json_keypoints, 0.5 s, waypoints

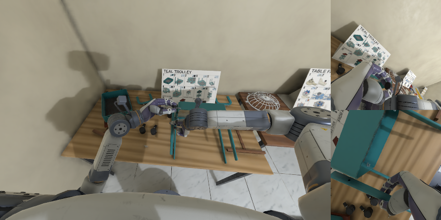R 476 -12 148, 34 78 -53, 8 -58 -81, 16, tips 15 29 124, 24 60 126, 6 61 125, -10 43 56, -22 42 51. L 440 0 332, 0 -100 -3, -99 0 14, 14, tips 16 -31 124, 24 -60 125, 6 -61 125, -10 -43 55, -22 -42 50. Base. Head 5 49. Camera 128 6 678, 65 5 -76, 8 -100 0
{"right": {"points": [435.7, -105.4, 211.3, 474.8, -1.3, 162.8, 477.5, -22.2, 133.5], "thumb": [15.3, 29.3, 124.4], "index": [24.3, 59.7, 125.9], "middle": [6.2, 61.2, 125.2], "ring": [-10.2, 43.4, 55.8], "little": [-21.8, 41.8, 51.1]}, "left": {"points": [440.7, 119.5, 335.4, 423.3, -0.4, 334.4, 457.2, -0.4, 329.6], "thumb": [15.7, -31.3, 124.3], "index": [23.7, -60.3, 125.1], "middle": [6.0, -60.7, 125.4], "ring": [-10.1, -43.3, 55.4], "little": [-22.0, -41.7, 50.4]}, "base": [0.0, 0.0, 0.000], "head": [0.082, 0.859]}

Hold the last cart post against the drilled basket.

{"right": {"points": [435.7, -105.4, 211.8, 475.4, -5.7, 157.3, 477.0, -18.0, 140.0], "thumb": [17.3, 41.4, 121.4], "index": [22.6, 51.0, 123.1], "middle": [5.9, 57.3, 123.5], "ring": [-10.3, 43.7, 55.5], "little": [-21.1, 40.9, 51.9]}, "left": {"points": [460.3, 128.5, 313.6, 448.7, 8.6, 312.0, 468.4, 8.4, 307.7], "thumb": [17.0, -42.3, 121.3], "index": [22.7, -54.8, 123.4], "middle": [5.8, -55.1, 123.3], "ring": [-10.5, -43.0, 55.5], "little": [-21.3, -40.9, 51.2]}, "base": [0.0, -0.2, 0.000], "head": [0.083, 0.859]}
